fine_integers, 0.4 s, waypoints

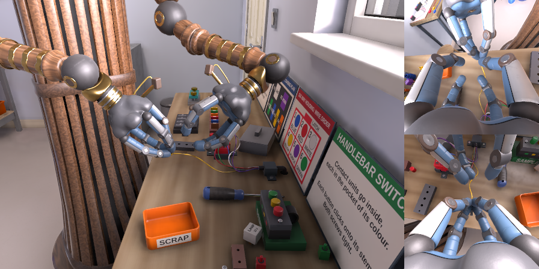R 449 52 914, 30 59 -75, 38 -80 -47, 6, tips 0 -12 179, 11 0 180, 2 13 181, -12 -1 181. L 496 110 948, -18 -81 -56, -96 1 29, 52, tips 0 36 179, 35 0 179, 0 -36 179, -36 0 179. Base. Camera 1069 -254 1275, -75 51 -43, 57 82 -1
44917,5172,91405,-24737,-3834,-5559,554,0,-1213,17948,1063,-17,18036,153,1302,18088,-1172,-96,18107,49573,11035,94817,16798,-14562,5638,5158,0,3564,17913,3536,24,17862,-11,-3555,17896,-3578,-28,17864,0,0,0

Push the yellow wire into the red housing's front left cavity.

46545,3170,91887,-24574,-4100,-5649,0,0,-787,17697,381,52,17670,-145,492,17602,-279,192,17632,48125,9295,93107,16635,-14394,5834,5173,0,3526,17864,3543,24,17858,6,-3559,17857,-3532,-28,17860,25,0,-3
